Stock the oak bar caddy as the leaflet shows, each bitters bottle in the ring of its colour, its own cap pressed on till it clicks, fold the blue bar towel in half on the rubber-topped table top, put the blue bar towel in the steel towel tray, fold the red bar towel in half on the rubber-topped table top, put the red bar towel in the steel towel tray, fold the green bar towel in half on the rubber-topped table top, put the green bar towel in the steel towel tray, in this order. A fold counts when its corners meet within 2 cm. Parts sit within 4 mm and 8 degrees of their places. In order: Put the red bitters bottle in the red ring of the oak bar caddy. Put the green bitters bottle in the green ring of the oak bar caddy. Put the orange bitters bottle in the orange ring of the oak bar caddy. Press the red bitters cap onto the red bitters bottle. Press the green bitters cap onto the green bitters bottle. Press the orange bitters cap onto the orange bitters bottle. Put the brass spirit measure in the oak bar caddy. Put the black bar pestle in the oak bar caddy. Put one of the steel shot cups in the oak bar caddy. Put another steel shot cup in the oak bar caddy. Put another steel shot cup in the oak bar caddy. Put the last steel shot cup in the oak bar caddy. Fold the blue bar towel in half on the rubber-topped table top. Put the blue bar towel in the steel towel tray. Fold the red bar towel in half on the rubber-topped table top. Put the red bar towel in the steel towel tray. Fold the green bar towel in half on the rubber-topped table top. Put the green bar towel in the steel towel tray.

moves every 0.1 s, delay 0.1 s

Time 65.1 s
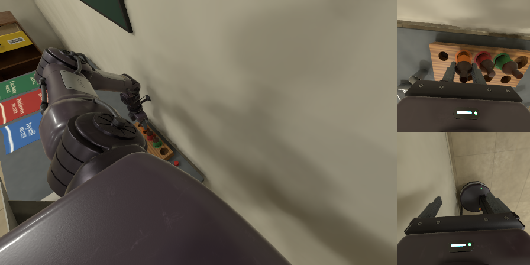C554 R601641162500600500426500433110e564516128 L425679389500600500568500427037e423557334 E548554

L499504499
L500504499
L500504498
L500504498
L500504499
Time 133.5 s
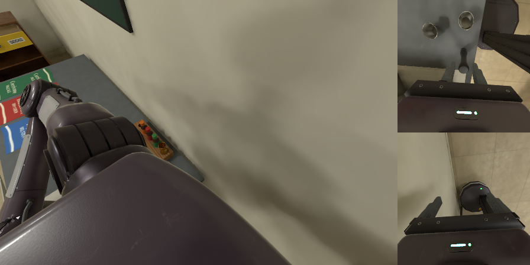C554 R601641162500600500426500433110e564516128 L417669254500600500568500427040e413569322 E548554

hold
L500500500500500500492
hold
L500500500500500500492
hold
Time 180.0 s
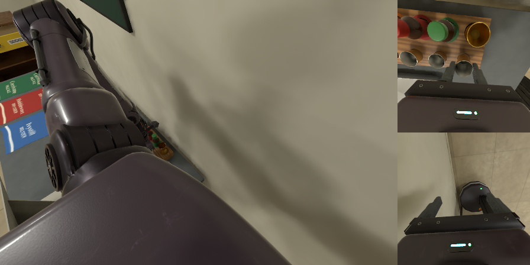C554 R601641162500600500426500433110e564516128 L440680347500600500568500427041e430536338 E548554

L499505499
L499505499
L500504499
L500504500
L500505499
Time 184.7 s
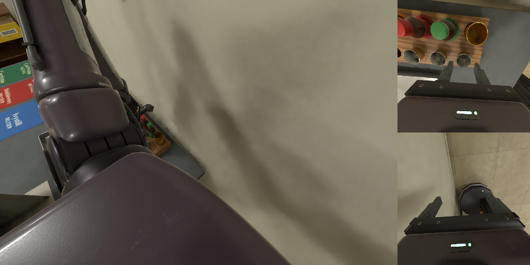C554 R601642162500600500426500433110e564515128 L440653347500600499568500427050e443508333 E548554

R499518499e499519500 L500500499e508503490
R499516499e499518500 Le507503490
R500514499e499516500 Le506503491
R500512500e500513500 L499500500e505503492
R499511500e501511500 Le504503494
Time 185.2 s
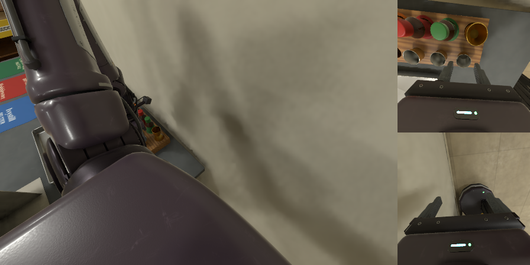C554 R601641162500600500426500433110e564516128 L440643347500600499568500427050e448500327 E548554

R499508499e501508500 Le503502495
R499506499e500506500 L499501499
L499501499
hold
hold
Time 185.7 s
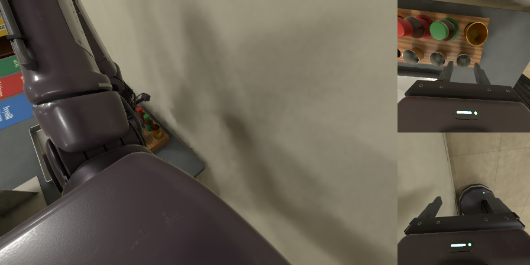C554 R601641162500600500426500433110e564516128 L440640347500600499568499427050e449498325 E548554

hold
L497500501
L495499503e492501497
L491498507e484502494
L486498510e483503495
L481498513e488504498
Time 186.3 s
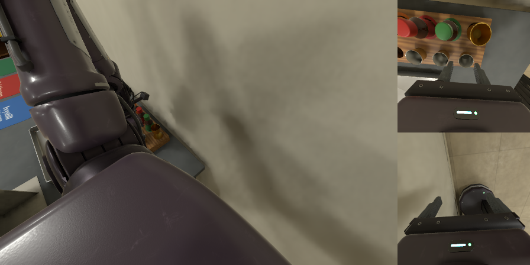C554 R601641162500600500426500433110e563516128 L438639349500600499568500427050e445498324 E548554

L477497517501499500503e493505501
R500500500 L472497520
L468496524
L466497526
L465498528500500500504
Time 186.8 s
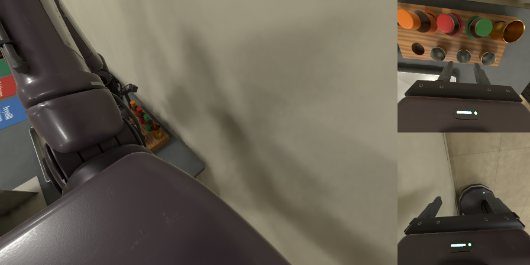C554 R601641162500600500426500433110e564516128 L424638359500600500568500427050e440501324 E548554

L466499529e492516510
L467500529e493518511
L468501530
L468502531
L469504531
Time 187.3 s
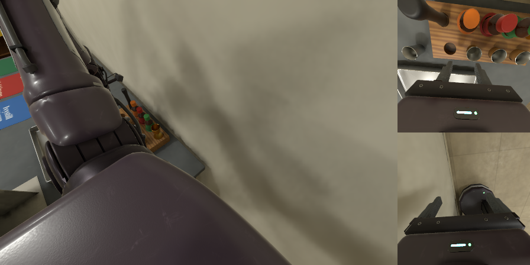C554 R601641162500600500426500433110e564516128 L406638376500600499568499427054e435511329 E548554

L470505531
L471506531
L473506530501500501503
L476504526
L479503522
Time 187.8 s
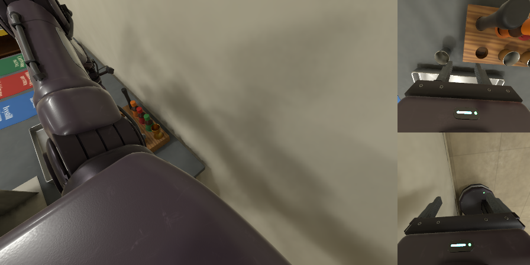C554 R601641162500600500426500433110e564516128 L390641393500600499568499427054e428529334 E548554

L484502518
L487502513
L491501508
L494500504
L497499502
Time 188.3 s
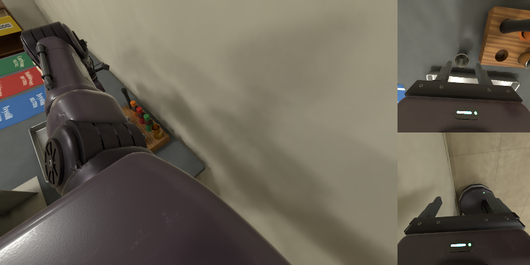C554 R601641162500600500426500433110e564516128 L382643402500600500568500427057e426545336 E548554

hold
hold
hold
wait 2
L501498499
hold
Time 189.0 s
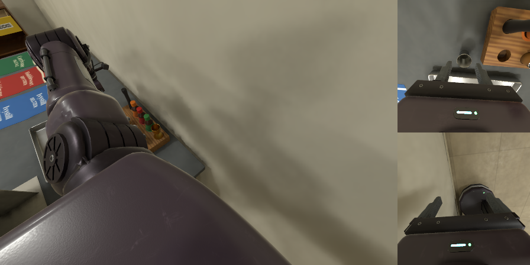C554 R601641162500600500426500433110e564516128 L381643403500600500568500427057e426547337 E548554

L501498498
hold
hold
L500500499
R500505499e500505500 L500504499e500506500
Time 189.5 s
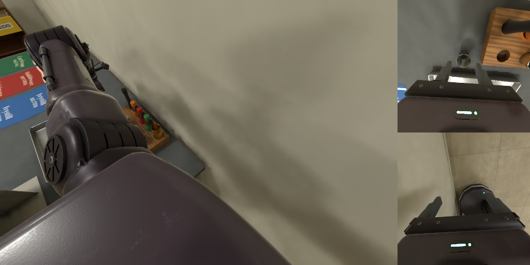C554 R601641162500600500426500433110e564516128 L381643403500600500568500427057e426546337 E548554

R500514499e500513500 L499512498e500513500
R500520498e500520500 L500519498e500520500
R500521498e500521500 L500520499e500522500
R500518499e499519500 L500517500e500519500
R500512499e499513500 L500510499e500512500
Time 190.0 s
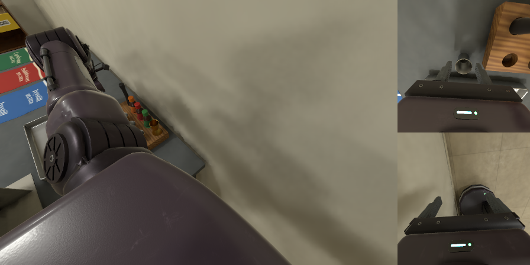C554 R601641162500600500426500433110e564515128 L381643403500600500568500427057e426546337 E548554

hold
hold
hold
hold
hold
L500500498500501500497
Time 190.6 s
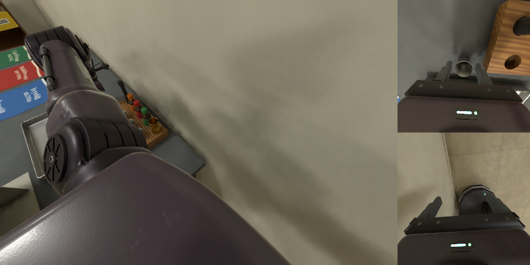C554 R601641162500600500426500433110e564516128 L381643403500600500568500427057e426546337 E548554

hold
hold
hold
L500499499500500499495
hold
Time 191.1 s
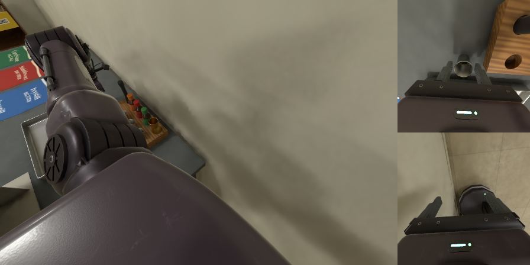C554 R601641162500600500426500433110e564516128 L381643403500600500568500426054e426546337 E548554

L499499498501500500495
hold
L500498499500500500495
hold
L500499498500500500495
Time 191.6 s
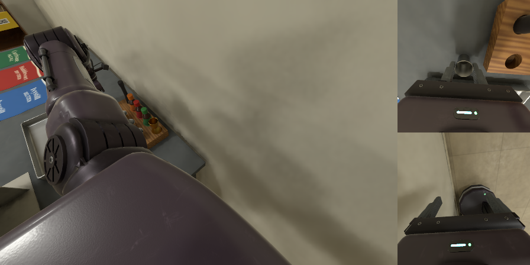C554 R601641162500600500426500433110e564516128 L381643403500600500568500426041e426547336 E548554

hold
hold
hold
L500496499
L500493499
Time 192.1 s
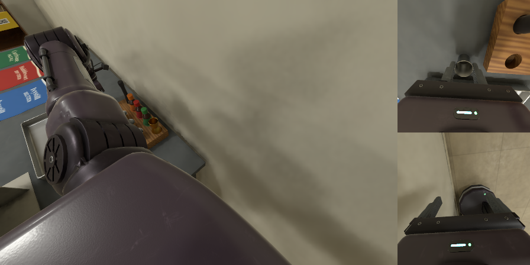C554 R601641162500600500426500433110e564516128 L381643403500600500568500426040e426547336 E548554

L501489499
L501484498
L501479498
L502474497
L507471493
